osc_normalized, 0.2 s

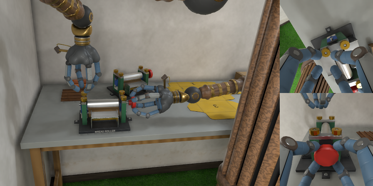R 437 283 91, 18 98 -11, 68 -20 -70, 49, tips 0 -34 177, 34 0 178, 0 34 178, -34 0 178. L 445 510 188, 0 0 -100, 98 19 0, 34, tips 0 27 179, 27 0 179, 0 -27 179, -27 0 179. Base. Camera -489 649 594, 84 -35 -41, -36 -93 6

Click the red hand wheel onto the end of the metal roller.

[0.002, 0.009, -0.001, 0.000, 0.000, 0.000, 0.65, 0.000, 0.000, 0.000, 0.000, 0.000, 0.000, 0.000, 0.000, 0.000, 0.000, 0.000, 0.000, 0.000, 0.000, 0.000, 0.000, 0.000, 0.000, 0.66, 0.000, 0.000, 0.000, 0.000, 0.000, 0.000, 0.000, 0.000, 0.000, 0.000, 0.000, 0.000, 0.000, 0.000, 0.000]
